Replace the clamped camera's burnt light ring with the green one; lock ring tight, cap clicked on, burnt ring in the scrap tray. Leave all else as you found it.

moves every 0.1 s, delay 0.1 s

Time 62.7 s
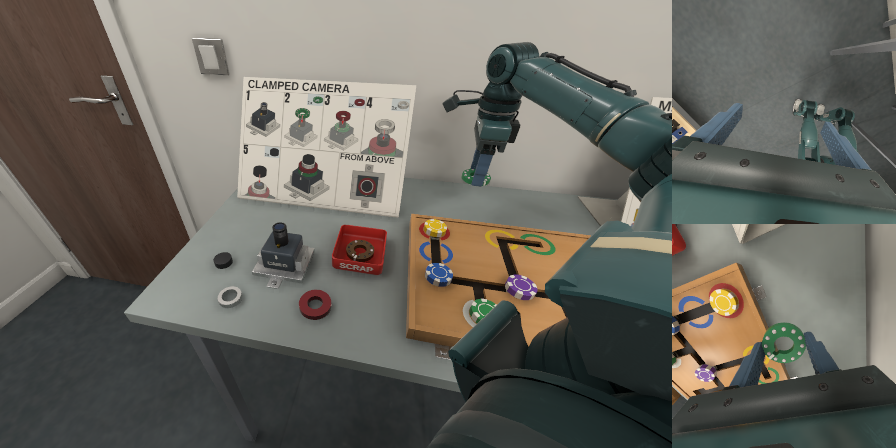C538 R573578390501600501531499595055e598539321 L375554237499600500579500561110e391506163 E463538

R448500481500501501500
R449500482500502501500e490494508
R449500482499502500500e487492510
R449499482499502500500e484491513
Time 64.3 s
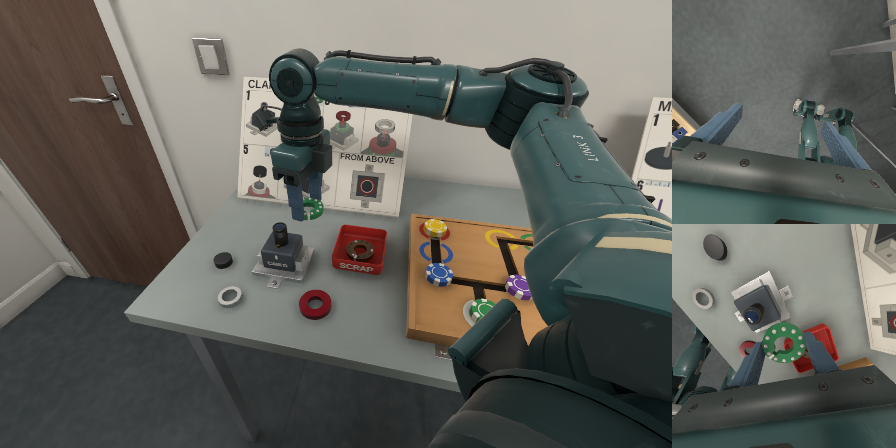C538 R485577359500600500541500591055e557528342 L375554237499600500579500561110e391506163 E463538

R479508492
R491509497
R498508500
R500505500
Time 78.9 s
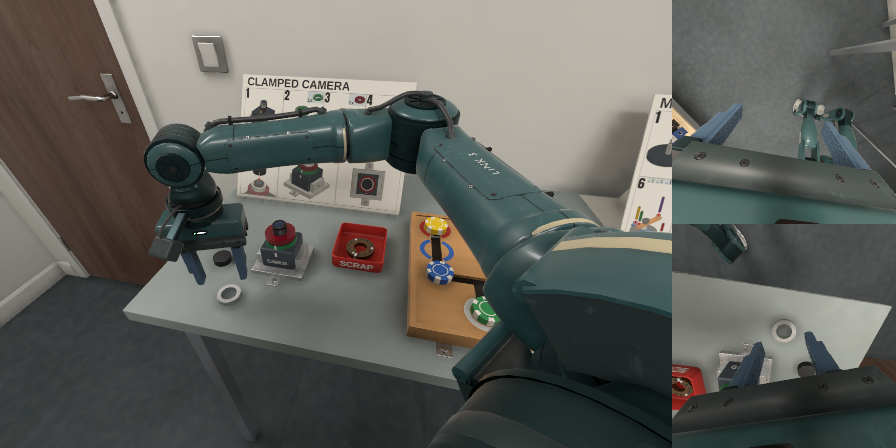C538 R453594333500600500402500482056e527537343 L375553237499600500579500561110e391505163 E463538

R500506500e500501500
hold
hold
hold
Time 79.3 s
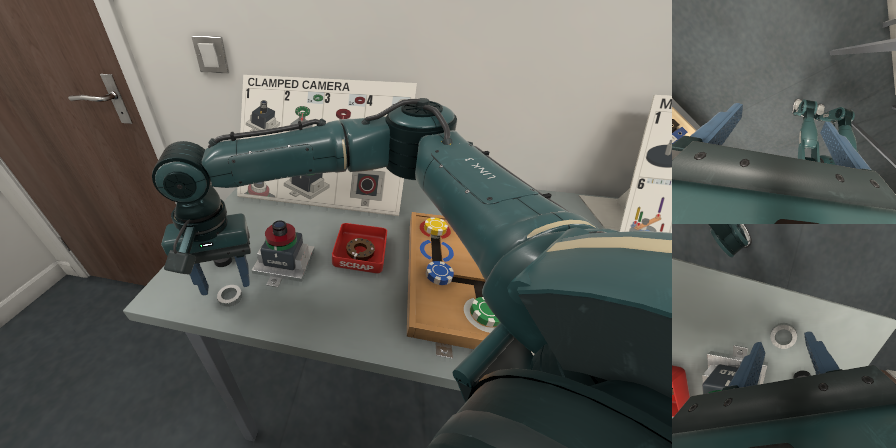C538 R453598333500600500403500474056e527538343 L375553237499600500579500561110e391506163 E463538

hold
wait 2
R500504500500491500500
R500508500500482500500
R500509500500481500500
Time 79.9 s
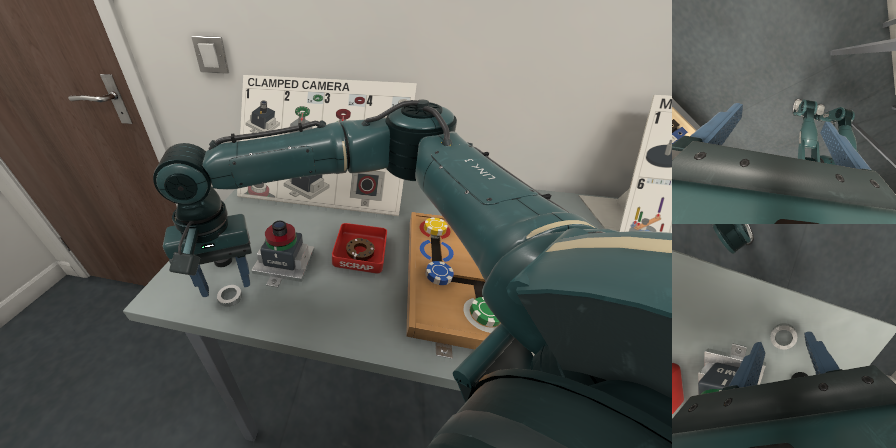C538 R453599333500600500405500469056e527539343 L375553237499600500579500561110e391506163 E463538

R500509500500485500500
R500511500500491500500
R500511500500497500470
R500507500
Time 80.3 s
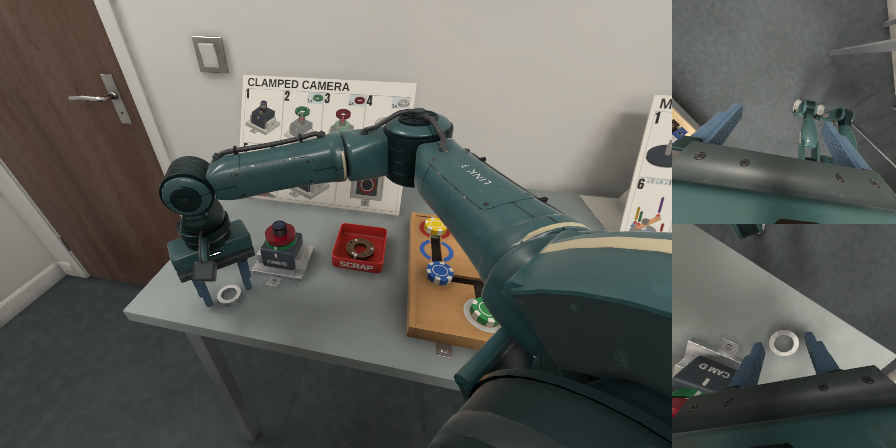C538 R453604333500600500414500449056e527541343 L375553237499600500579500561110e391506163 E463538

hold
R500500500
hold
hold
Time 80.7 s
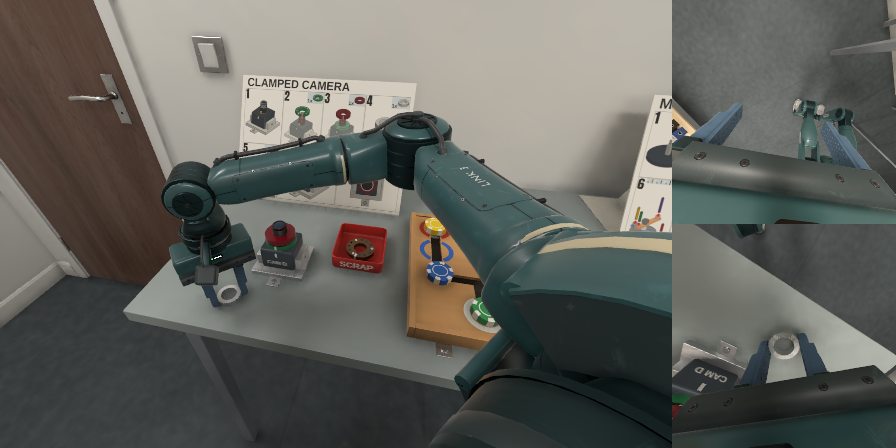C538 R453605333500600500414500449039e527542343 L375553237499600500579500561110e391506163 E463538

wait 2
R500489500
R500476500500499500500
R500462500500498500500e503481500
R502454502499497500500e502475499
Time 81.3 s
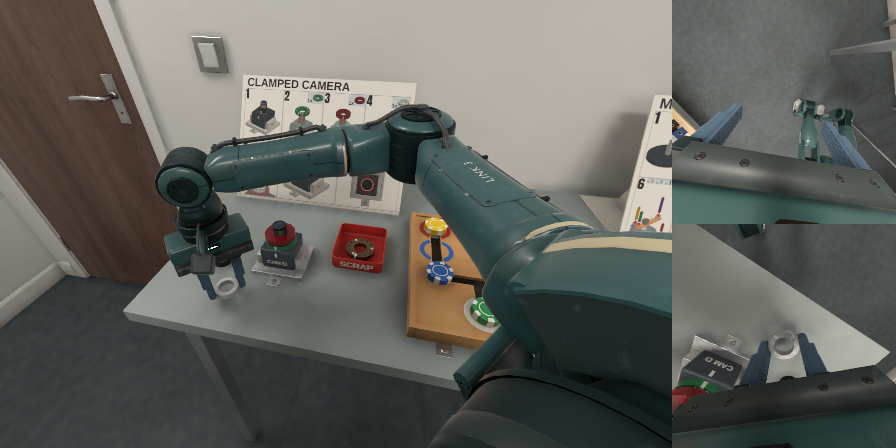C538 R453598333500600500415500448039e527540343 L375553237499600500579500561110e391506163 E463538

R509454510499497500500
R517461518500497500500
R525471527500496500500
R531484533500496499500
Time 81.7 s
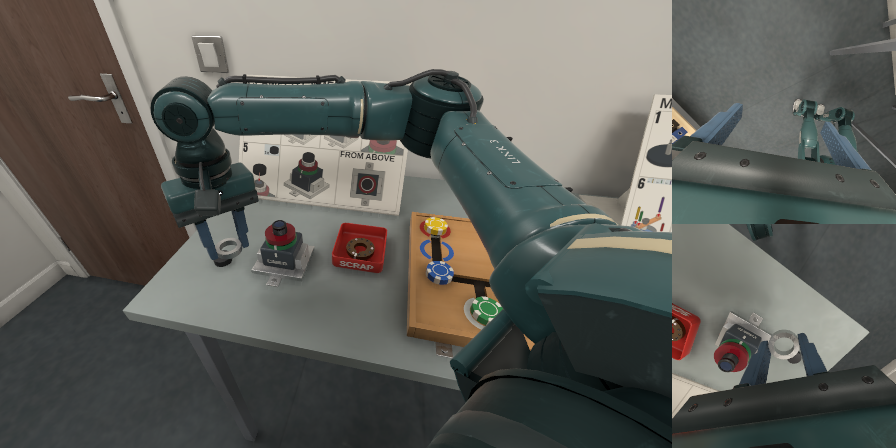C538 R458579339499600500418499443039e532531343 L375553237499600500579500561110e391505163 E463538

R532493534500497499500
R530496532500498500500e527499500
R521502523500499500500
R513506514
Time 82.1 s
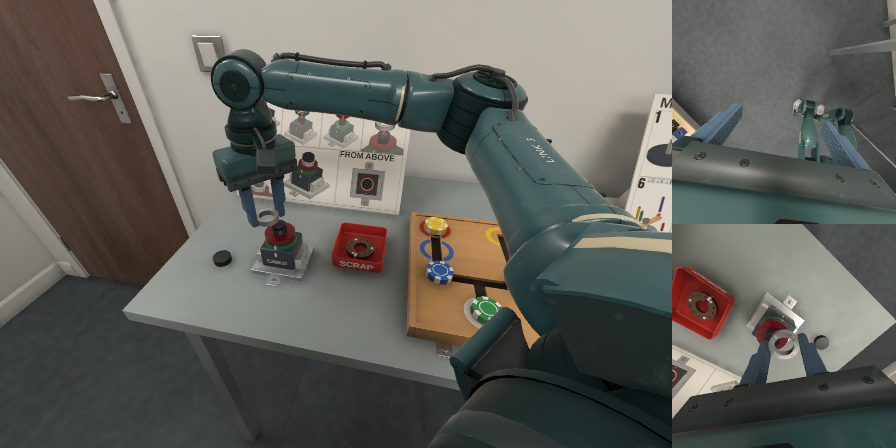C538 R472576353499600499420499440039e544530344 L375553237499600500579500561110e391505163 E463538

R506509506
R502508502501499500500
R500505500
hold
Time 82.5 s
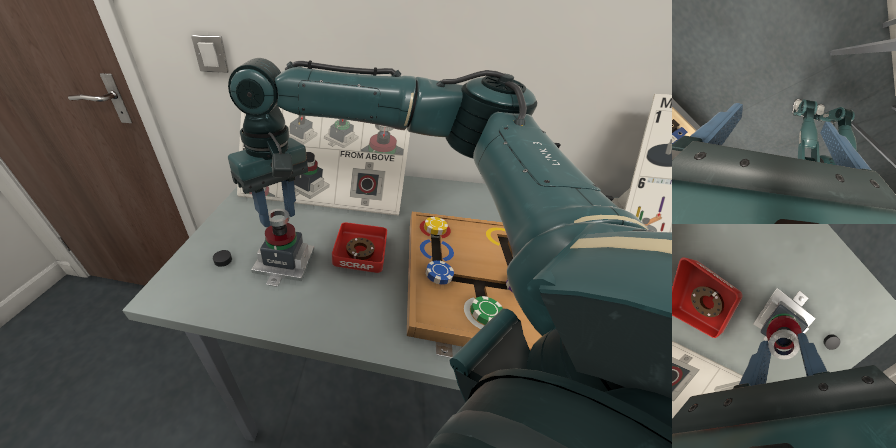C538 R474579355500600500421500439039e548531344 L375553237499600500579500561110e391505163 E463538

hold
hold
R500501500499498500500
R500503500499494500500
R500504500500491500500
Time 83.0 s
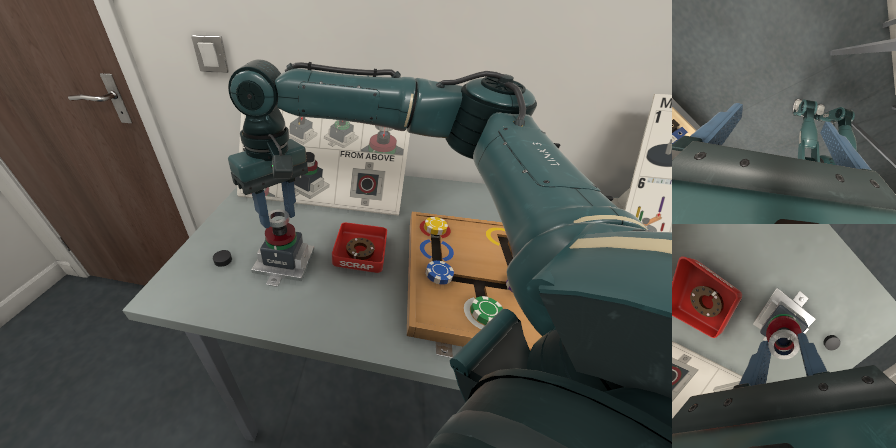C538 R474580355500600500421500438039e548532344 L375553237499600500579500561110e391505163 E463538

R501504500500489500500
R501505500500489500500
R500506500500489500500
R500505500500489500500
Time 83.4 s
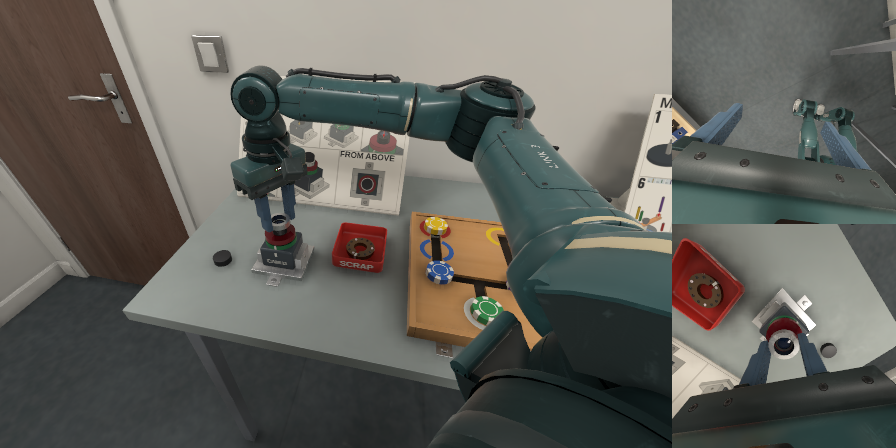C538 R474582355500600500432500427039e548533344 L375553237499600500579500561110e391505163 E463538

R500504500500489500500
R500504500500492500500
R500504500500495500500
R500504500500497500500
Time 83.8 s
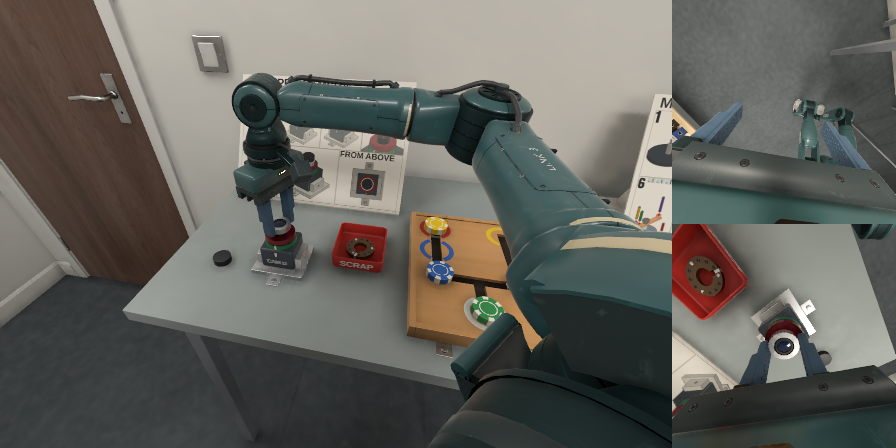C538 R474583355500600500443500418039e548534344 L375553237499600500579500561110e391505163 E463538

R500505500
R500504500
hold
hold
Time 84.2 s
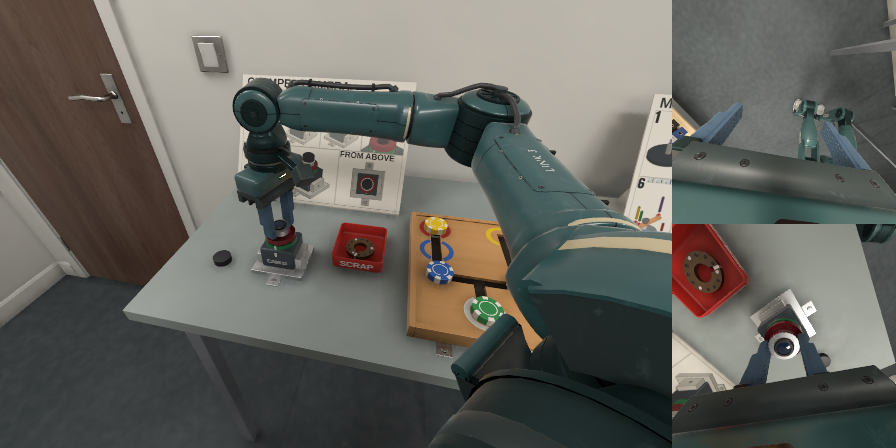C538 R474585355500600500446500416039e548535344 L375553237499600500579500561110e391505163 E463538

R500503500500508500500e499497500
R500503500500518500500
R500503500500533500500
R500503500500546500500
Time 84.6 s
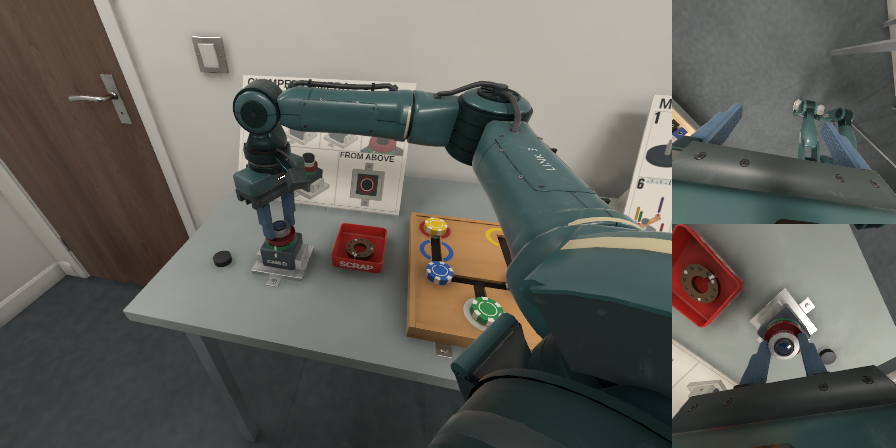C538 R474585355500600500431500427039e548534344 L375553237499600500579500561110e391506163 E463538

R500503500500552500500e499498500
R500503500500553500500
R500503500500553500500
R500503500500554500500e499499500
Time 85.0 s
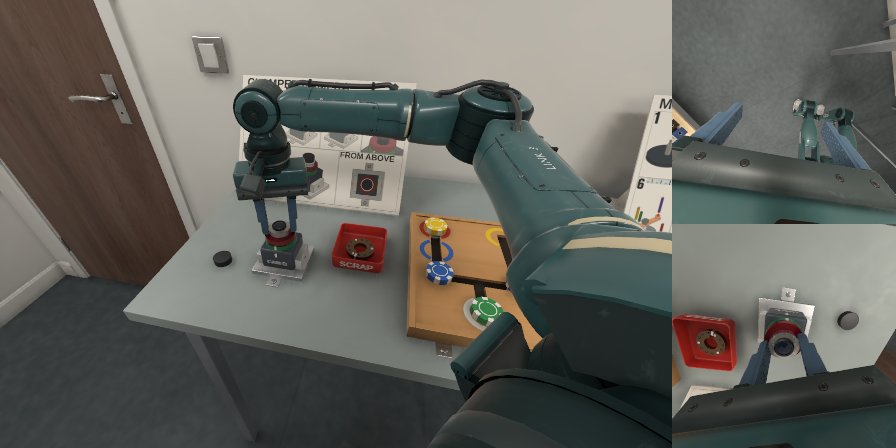C538 R474585355500600500400500495039e548534344 L375553237499600500579500561110e391506163 E463538

R500503500500553500500
R501503500500552499500
R501503500500552499500e499498500
R501503500500554500500
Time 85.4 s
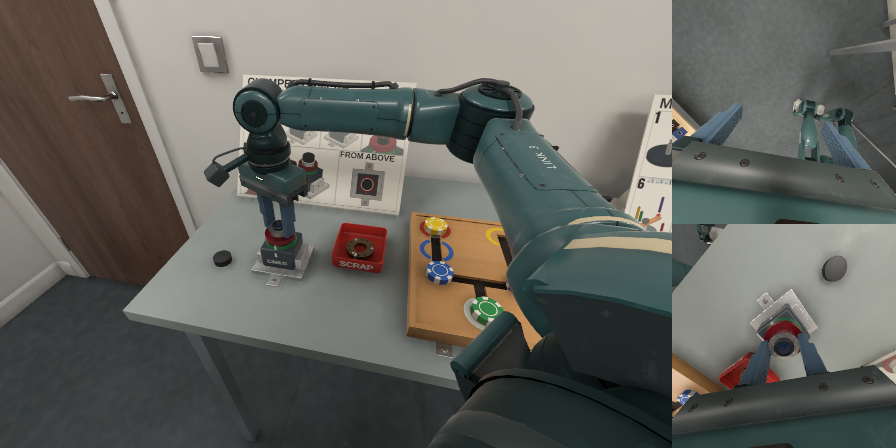C538 R474585355500600500427500568039e548533344 L375553237499600500579500561110e391506163 E463538

R501503500500553500500
R501503500500553499500e498498500
R501503500500552499500
R501503500500553499500
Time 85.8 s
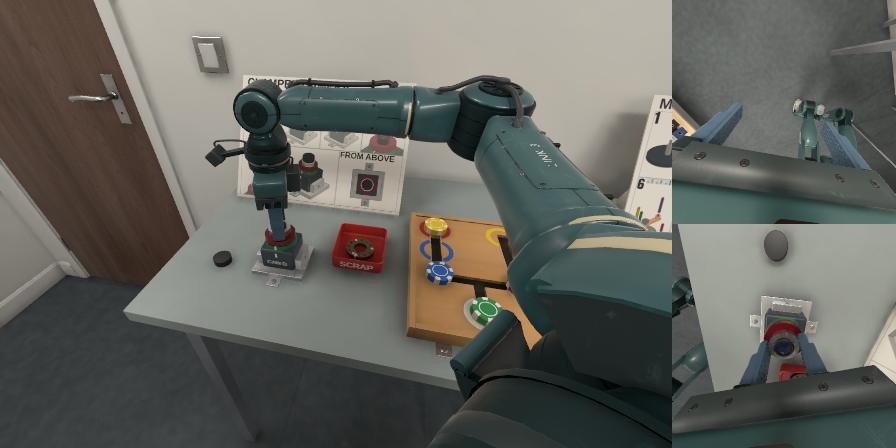C538 R474585355500600500488500599039e548532344 L375553237499600500579500561110e391506163 E463538

R501503500500553500500e499498500
R501503500500553500500
R501502500500553499500
R501502499500553499500e500495499
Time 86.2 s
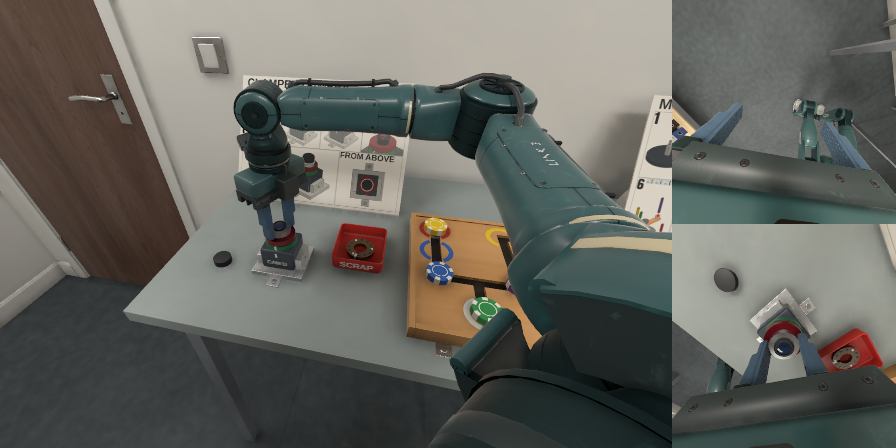C538 R474586355499600500570500572039e548532344 L375553237499600500579500561110e391506163 E463538

R501502499500553500500
R501502499500553500500
R501502499500553499500
R501502499500553499500e499498500
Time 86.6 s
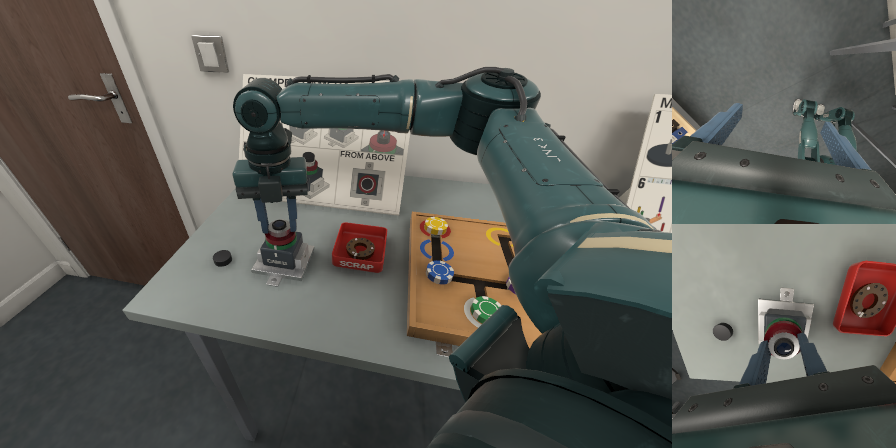C538 R474585355500600500600500501039e548530344 L375553237499600500579500561110e391505163 E463538

R501502499500554500500
R501502499500552500500e501495499
R500502499500552500500
R500502500500550500500
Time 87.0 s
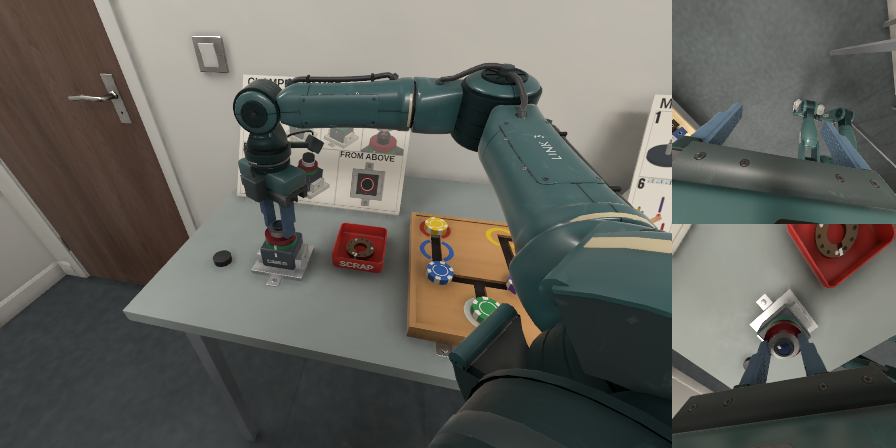C538 R474585355500600500570500429039e548529344 L375553237499600500579500561110e391505163 E463538

R500502500500531500500
R500502500500512500500
hold
hold
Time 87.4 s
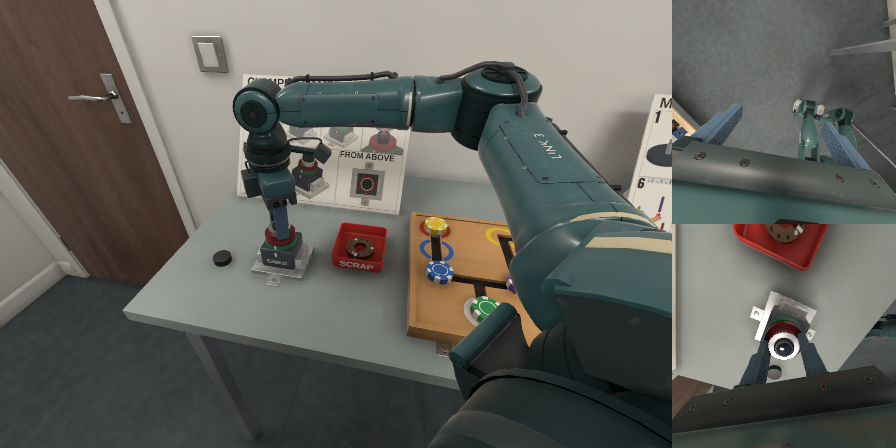C538 R474585355500600500539500408039e548528344 L375553237499600500579500561110e391505163 E463538

R500500500
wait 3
R500500500500500500510
R500500500500500500508
hold
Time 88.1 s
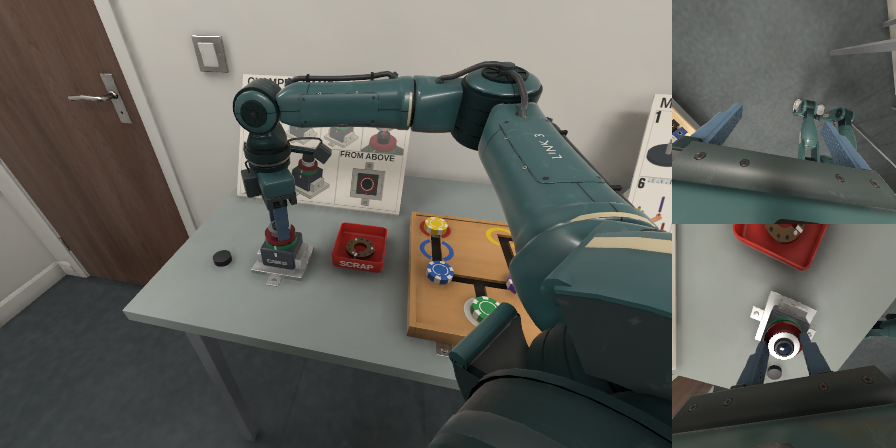C538 R474585355500600500539500408048e548528344 L375553237499600500579500561110e391505163 E463538

hold
hold
R500500500500494500500
R500499500500485500500
R500499500500470500500
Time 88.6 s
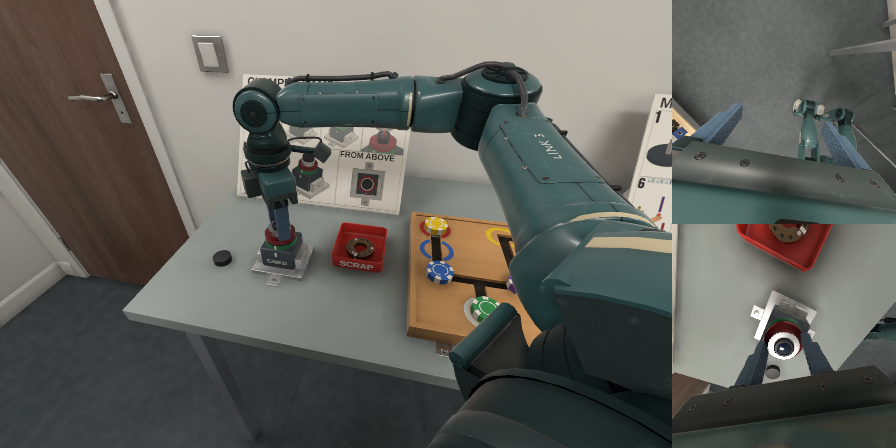C538 R474585355500600500546500411047e548528344 L375553237499600500579500561110e391505163 E463538

R500500500500455500500
R500501500499448500500e500500500
R500501500499446500500
R499500500500446500500
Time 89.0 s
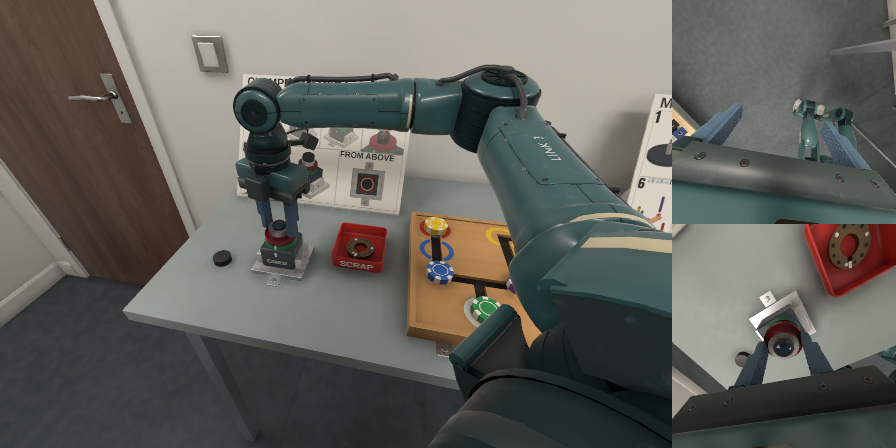C538 R474585355500600499591500460047e548529344 L375553237499600500579500561110e391505163 E463538

R500500500500446500500
R500500500500446500500
R500500500500447500500e500500500
R500500500500445500500
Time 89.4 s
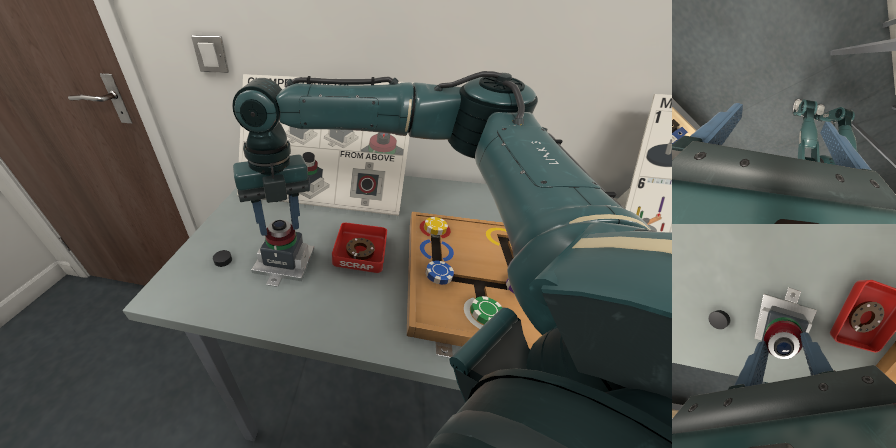C538 R474585355500600500592500539047e548531344 L375553237499600500579500561110e391505163 E463538

R500499500500445500500
R500500500500447500500
R500500500500447500500e500500500
R500501500500445500500
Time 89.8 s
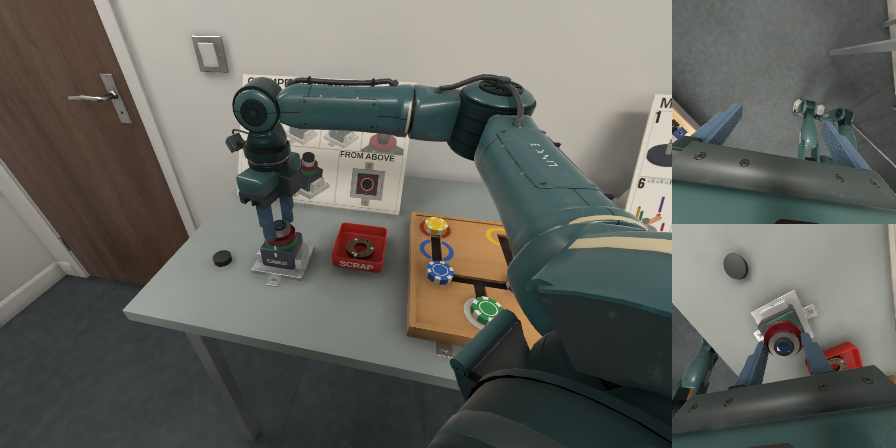C538 R474585355500600500533500594047e548532344 L375553237499600500579500561110e391505163 E463538

R500500500500446500500
R500500500500446500500
R500500500500447500500e499500500
R500500500500447500500
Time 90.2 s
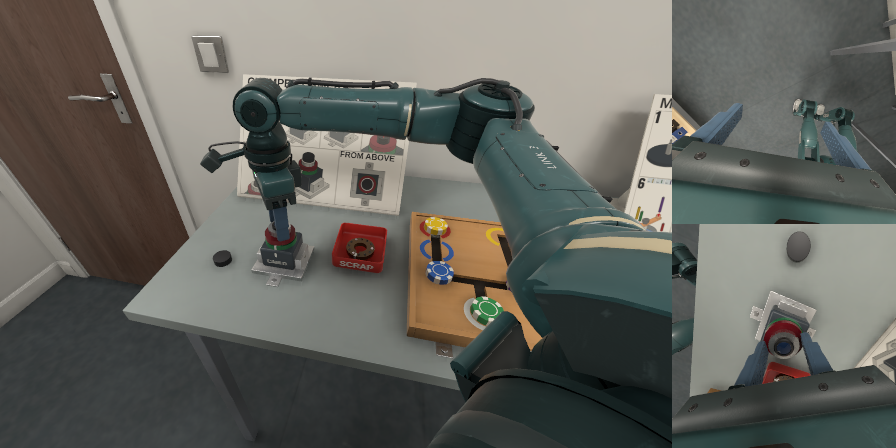C538 R474585355500600500453500588047e548533344 L375553237499600500579500561110e391505163 E463538

R500500500500446500500
R500500500500445500500e501501500
R500500500500445500500
R500500500500446500500
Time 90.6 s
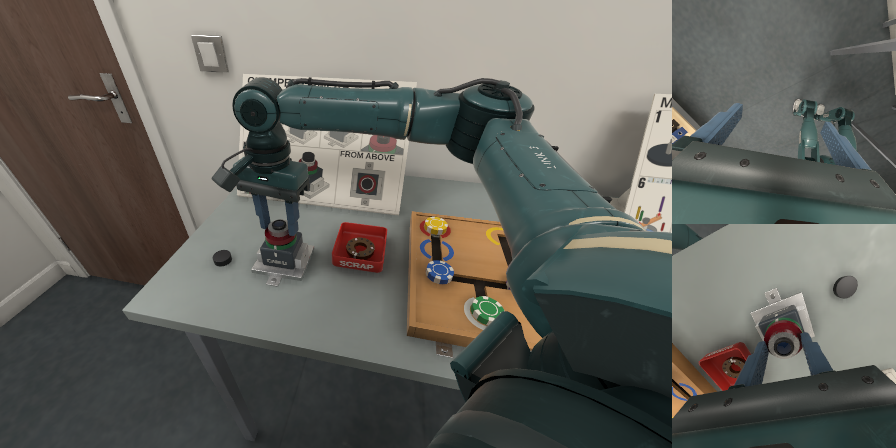C538 R474585355500600500403500525047e548533344 L375553237499600500579500561110e391505163 E463538

R500501500500447500500e500501500
R500500500500465500500
R500499500500486500500
hold
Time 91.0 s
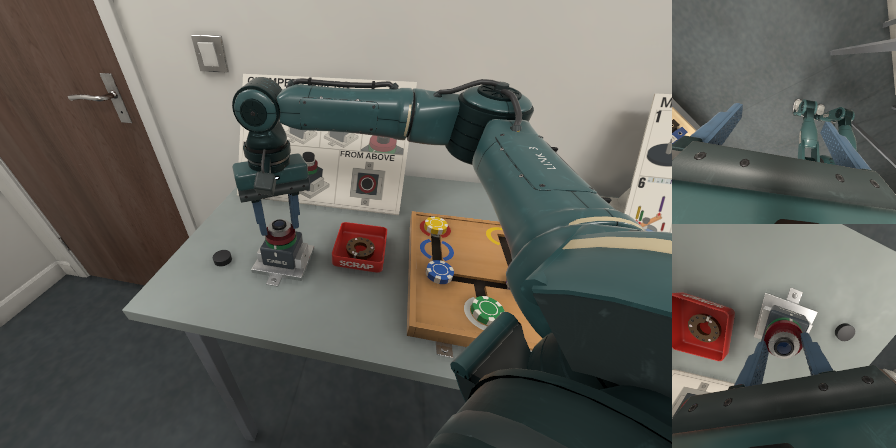C538 R474585355500600500406500466047e548534344 L375553237499600500579500561110e391505163 E463538

R500501500500500500480
hold
hold
hold
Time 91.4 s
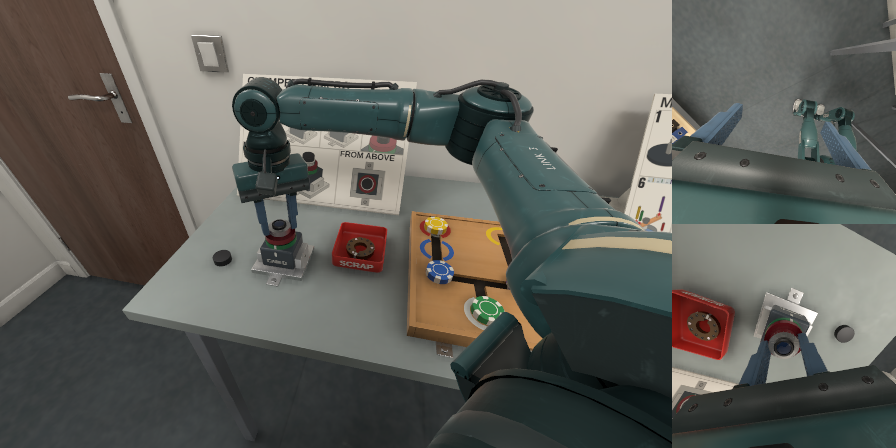C538 R474585355500600500407500463040e548534344 L375553237499600500579500561110e391505163 E463538

R500500500500501500500
R500500500500507500500
R500501500500515500500
R500501500500530500500
R500501500500545500500
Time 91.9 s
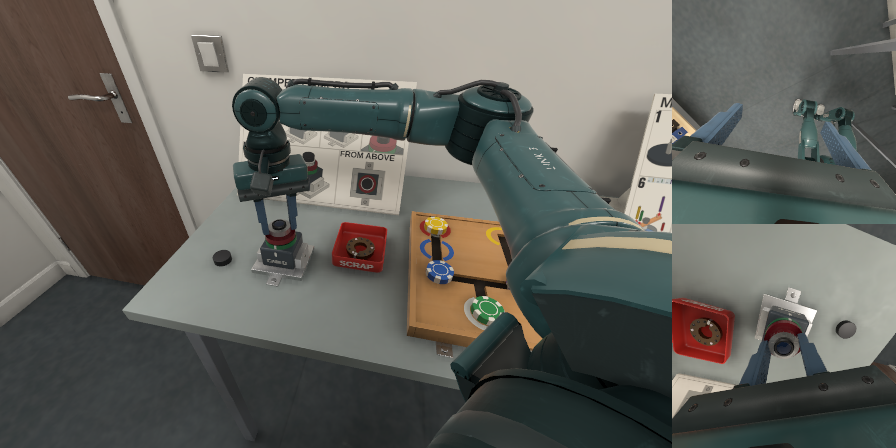C538 R474585355500600500403500474039e548534344 L375553237499600500579500561110e391505163 E463538

R500501500500551500500e499497500
R500501500500553500500
R500501500500554500500
R500501500500555500500e499498500
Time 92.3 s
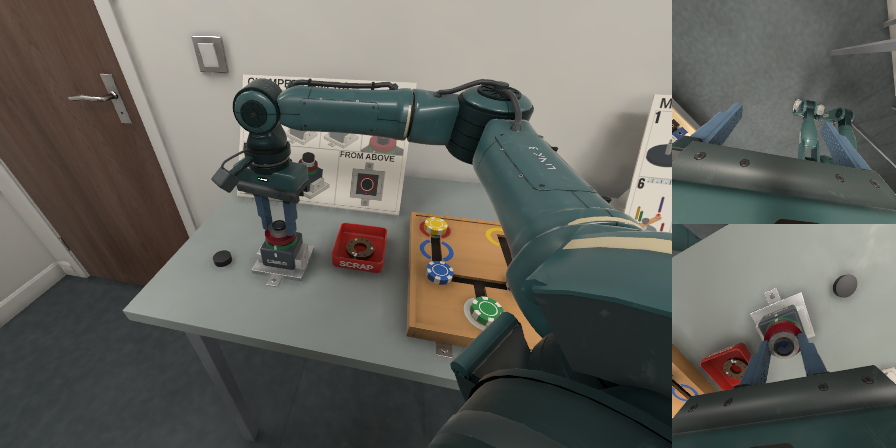C538 R474585355500600500411500546039e548534344 L375553237499600500579500561110e391505163 E463538

R500501500500554500500
R500501500500554500500
R500501500500555500500e498496500
R500501500500554499500
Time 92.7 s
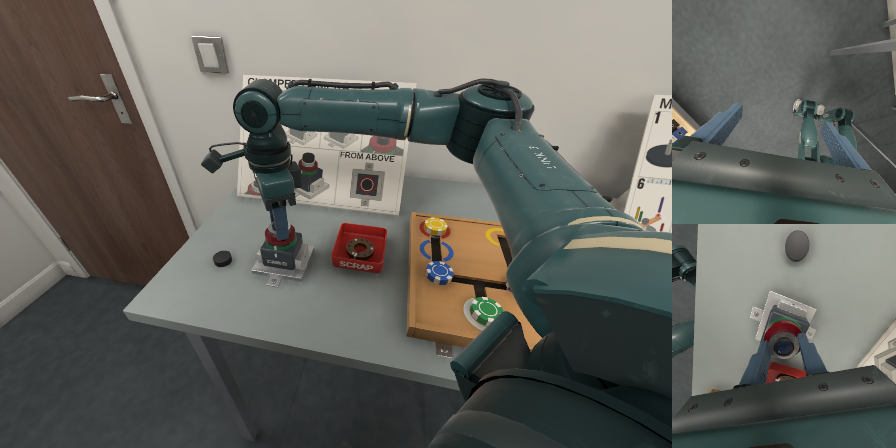C538 R474585355500600500474500596039e548534344 L375553237499600500579500561110e391506163 E463538

R500501500500555499500
R500501500500555500500e501497499
R500501500501554500500
R500501500501554500500
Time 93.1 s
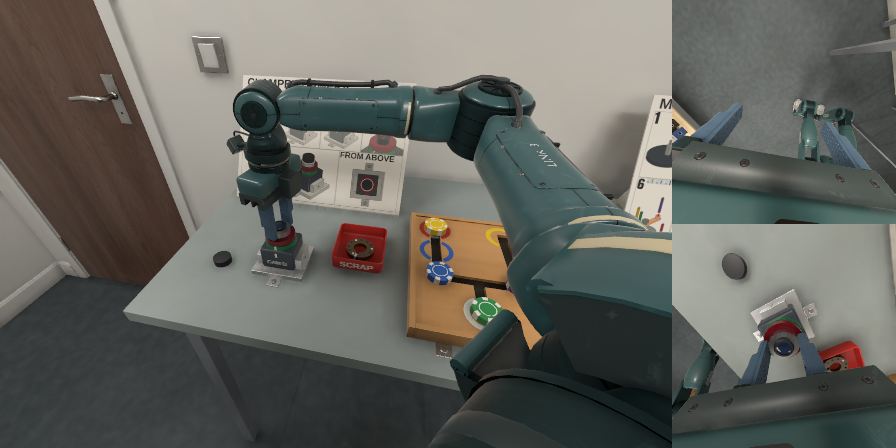C538 R474585355500600499554501584039e548531344 L375553237499600500579500561110e391505163 E463538

R500501500500555500500
R500500500500554499500e498497500
R500500500500554499500
R500500500500554500500e498496500
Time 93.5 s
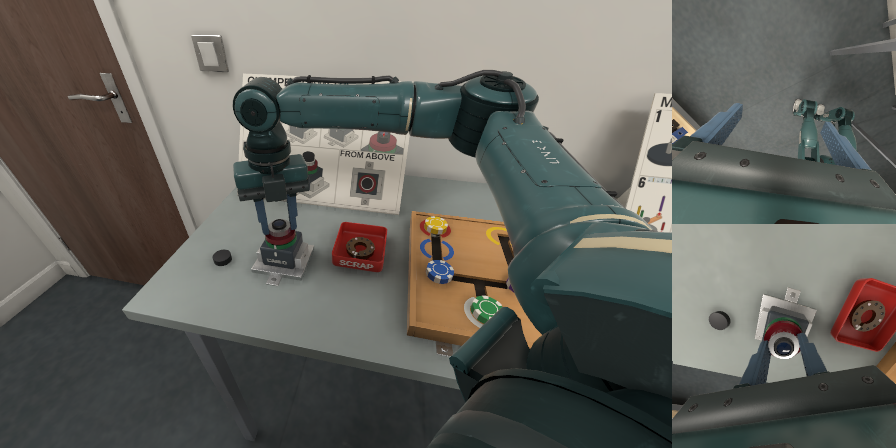C538 R474585355500600500598500518039e548531344 L375552237499600500579500561110e391505163 E463538

R500500500500555499500
R500500500500555499500
R500500500500555499500e500495499
R500500500500552499500
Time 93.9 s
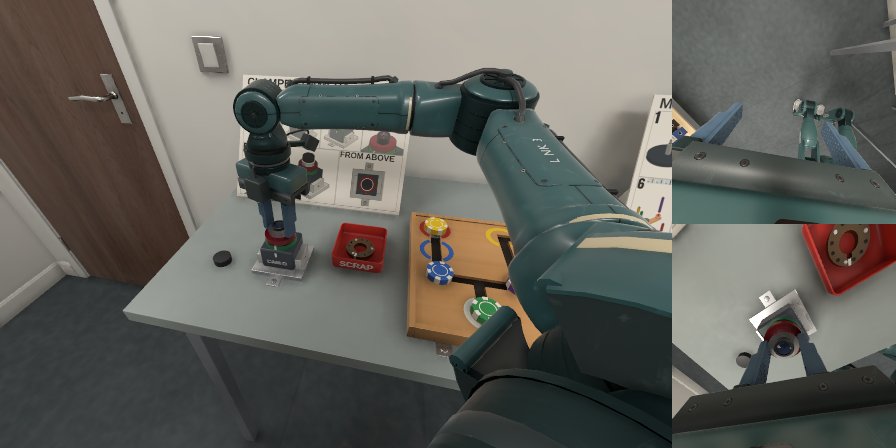C538 R474585355500600500580500439039e548530344 L375553237499600500579500561110e391506163 E463538

R500500500500536499500
R500500500500514500500
hold
hold
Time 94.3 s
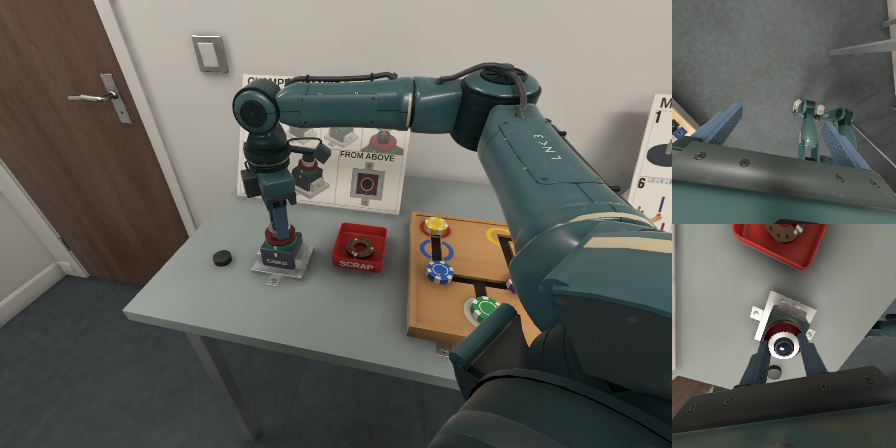C538 R474585355500600500539500408039e548529344 L375553237499600500579500561110e391505163 E463538

R500500500500500500510
R500500500500500500508
hold
hold
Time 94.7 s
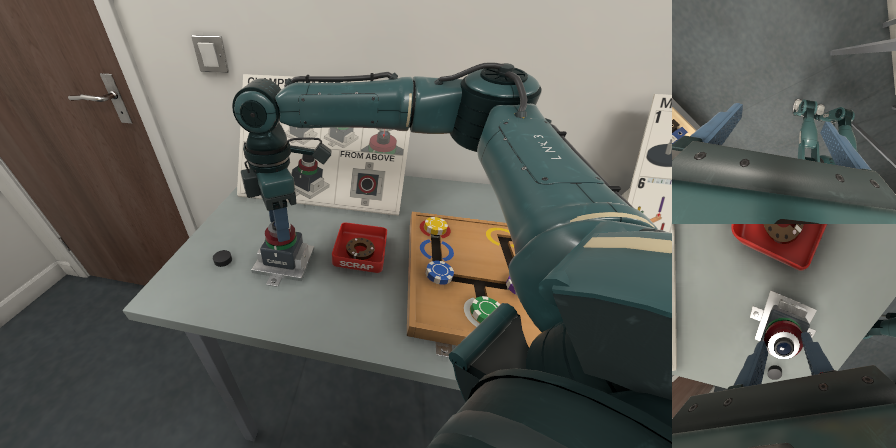C538 R474585355500600500538500408048e548529344 L375553237499600500579500561110e391505163 E463538

R500500500500499500500
R500500500500493500500
R500500500500485500500
R500500500500471500500
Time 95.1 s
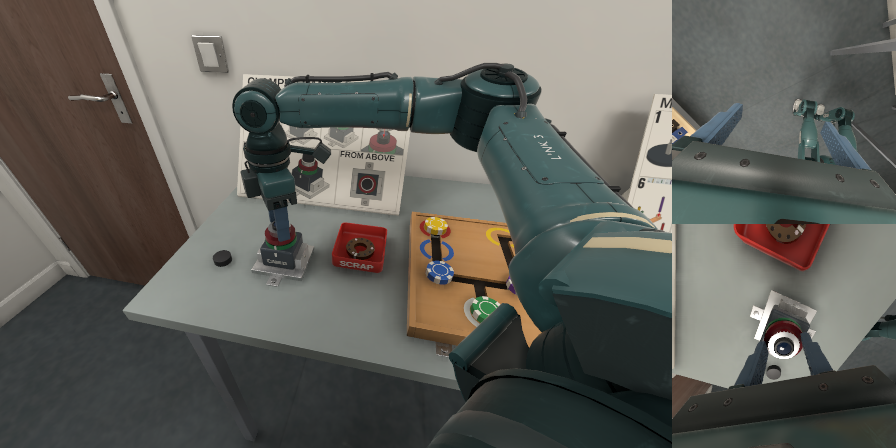C538 R474585355500600500543500410047e548529344 L375553237499600500579500561110e391505163 E463538

R500500500500455500500e500501500
R500500500500448500500
R500499500500446500500
R500500500499446500500e501500500
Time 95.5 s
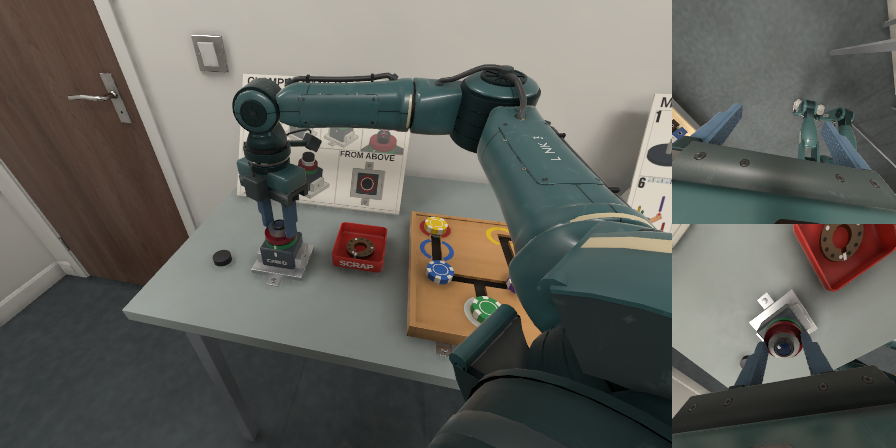C538 R474585355500600500587500450047e548529344 L375553237499600500579500561110e391505163 E463538

R500500500500446500500
R500500500500446500500
R500500500500446500500
R500500500500446500500
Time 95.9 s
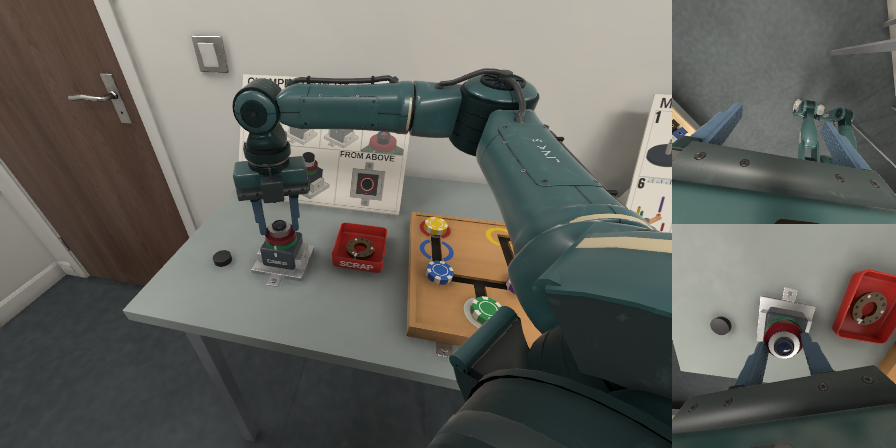C538 R474585355500600500595500530047e548531344 L375553237499600500579500561110e391505163 E463538

R500500500500445500500e499500500
R500500500500446500500
R500500500500445500500
R500500500500446500500
